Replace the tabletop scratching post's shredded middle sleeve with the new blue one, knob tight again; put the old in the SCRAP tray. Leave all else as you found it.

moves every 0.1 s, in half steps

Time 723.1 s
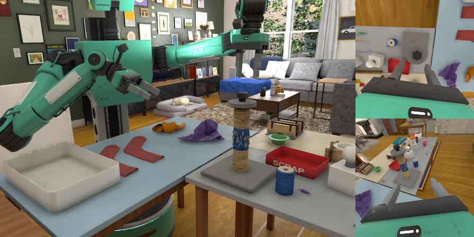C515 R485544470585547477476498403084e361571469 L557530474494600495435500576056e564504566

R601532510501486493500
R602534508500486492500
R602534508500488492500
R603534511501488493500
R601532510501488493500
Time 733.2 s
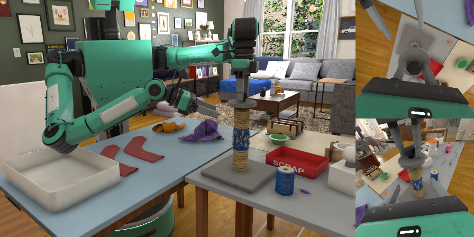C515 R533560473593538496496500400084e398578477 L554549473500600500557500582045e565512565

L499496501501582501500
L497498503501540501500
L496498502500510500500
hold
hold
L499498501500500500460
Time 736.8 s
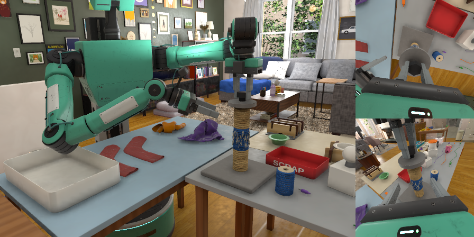C515 R533560473593538496496500400084e398578477 L554548473500600499585499448030e565510565

L499498501500460500500
L499498501500490500500
hold
hold
L499498501500500500515
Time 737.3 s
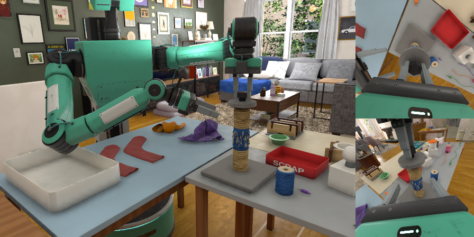C515 R533560473593538496496500400084e398578477 L554548473500600500593500464030e565510565

hold
hold
hold
L496498502500524500500
L496498502500568500500
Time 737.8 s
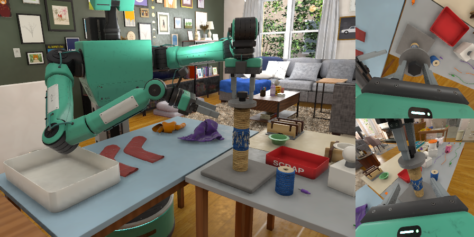C515 R533560473593538496496500400084e398578477 L554549474500600500587500451045e565510565

L497498500500598500500
L499496501500604500500
L499496501500606500500
L497496500500608500500
L497498500500608500500
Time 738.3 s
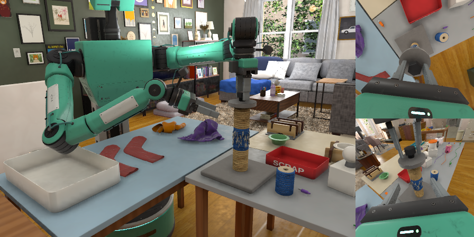C515 R533560473593538496496500400084e398578477 L554548473500600500507500400045e565511565

L496498502500608500500
L497498503500608500500
L499498501500606500500
L497498500500606500500
L497498500500608500500
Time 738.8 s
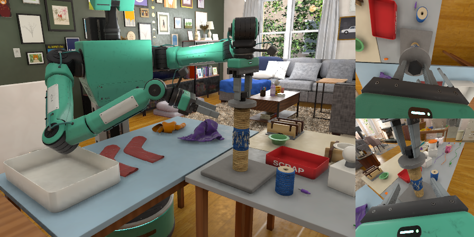C515 R533560473593538496496500400084e398578477 L554548473500600500419500441045e565512565

L497498500500606500500
L499498501500606500500
L499498501500608500500
L499498501500608500500
L497496500500608500500
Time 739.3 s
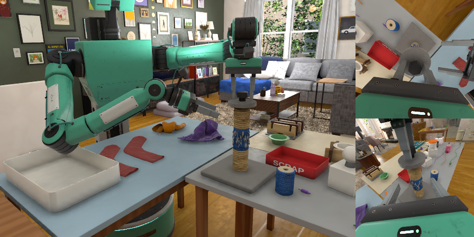C515 R533560473593538496496500400084e398578477 L554548473500600500407500536045e565512565

L496496502501608501500e495496493
L497498503501606501500
L499498501500606500500
L499498501499608501500
L497498500500608500500
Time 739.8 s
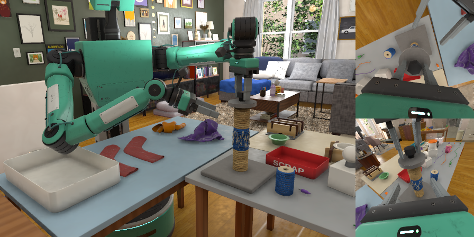C515 R533560473593538496496500400084e398578477 L554548473500600500481500598045e565512565

L497498500500608500500
L497498500500606500500
L499498501501606501500
L499496501501608501500
L497496500500584500500
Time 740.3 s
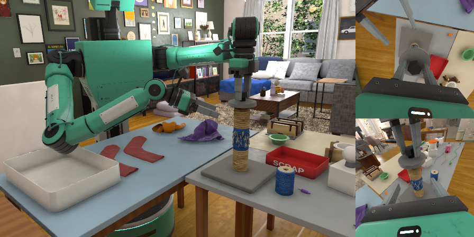C515 R533560473593538496496500400084e398578477 L554548473500600500571500570045e564512564

L497498503500540500500
L497498503
hold
hold
L499498501499500499460
L499498501499500499460
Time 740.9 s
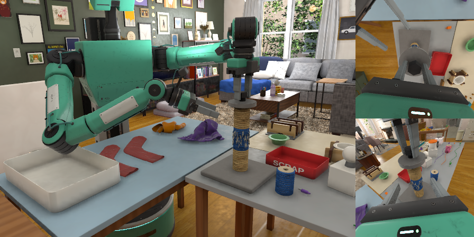C515 R533560473593538496496500400084e398578477 L554548473500600500578500562032e565512565

L499498501500500500460
hold
L499498501500476500500
L499498501500432500500
L499498501500402500500
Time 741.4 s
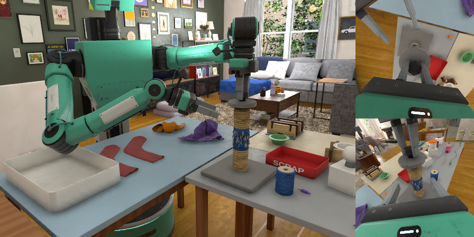C515 R533560473593538496496500400084e398578477 L554548473500600500554500584030e565512565

L499498501500394500500
L499498501500392500500
L499498501500392500500e497496495
L499498501501392499500
L499498501501394499500
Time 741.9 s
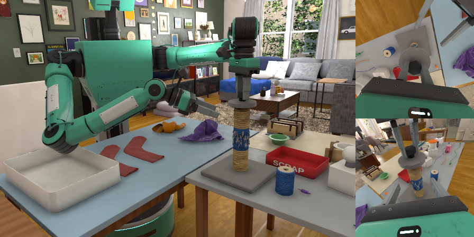C515 R533560473593538496496500400084e398578477 L554548473500600500457500590030e565512565

L499498501501394499500
L499498501501392499500
L499498501501392499500
L499498501501394499500
L499498501501392499500
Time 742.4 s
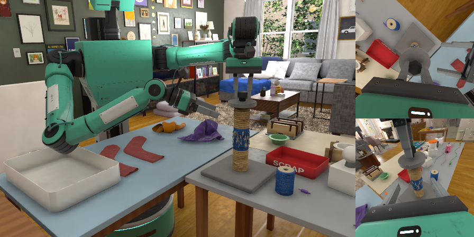C515 R533560473593538496496500400084e398578477 L554548473500600500401500513030e565512565

L499498501501392499500
L499498501501392499500
L499498501501392499500
L499498501501394499500e495492493
L499498501501392499500
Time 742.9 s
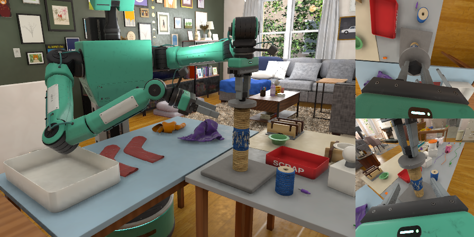C515 R533560474593538496496500400084e398578477 L554548473500600499436499423030e565511565

L499498501501390499500
L499498501501392499500
L499496501501394499500
L499496501501394499500
L499494501501392499500
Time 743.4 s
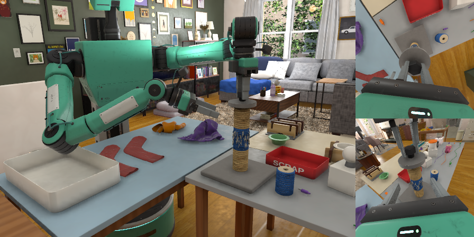C515 R533560473593538496496500400084e398578477 L554548473500600499532499405030e565511565

L499494501503392500500
L499492501503394500500
L499490501501392499500
L499490501501416499500
L499490501501458499500
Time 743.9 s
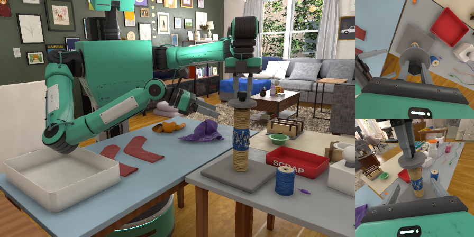C515 R533560473593538496496500400084e398578477 L554548473500600499593500463030e565510565

hold
hold
L499490501501502501515
hold
hold
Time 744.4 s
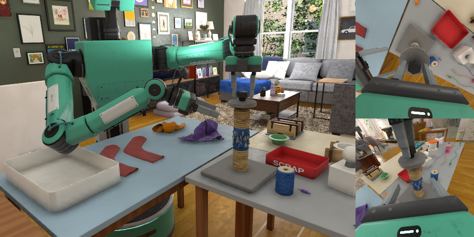C515 R533560474593538496496500400084e398578477 L554547473499600500593500464045e565510565

L499500501501500499500
L499500501501508499500
L496498502500546500500
L496498502500584500500
L499498501500602500500
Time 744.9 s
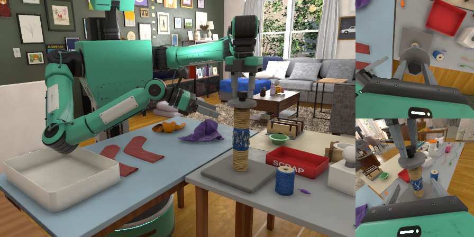C515 R533560473593538496496500400084e398578477 L554547473500600500570500429045e564510565

L499498501500606500500
L497498500499608501500
L497498500499608501500
L499498501500608500500
L497498503500608500500
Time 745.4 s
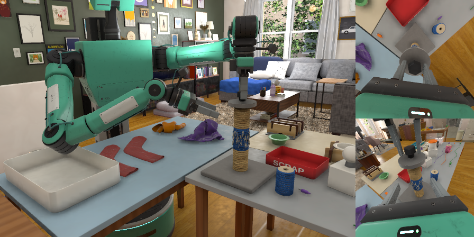C515 R533560473593538496496500400084e398578477 L554547473500600500477500403045e564511565

L496498502500606500500
L497498500500606500500
L497498500500608500500e497496497
L499498501500608500500
L499498501500606500500
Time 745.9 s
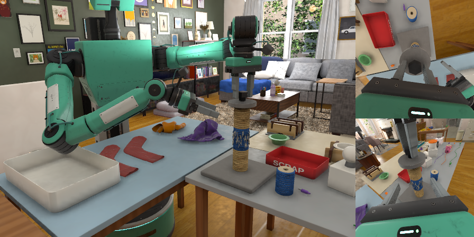C515 R533560474593538496496500400084e398578477 L554547473500600500406500467045e564510565

L497500500500606500500
L497498500500606500500
L497498503501608501500
L497498503501608501500
L497498500499608501500
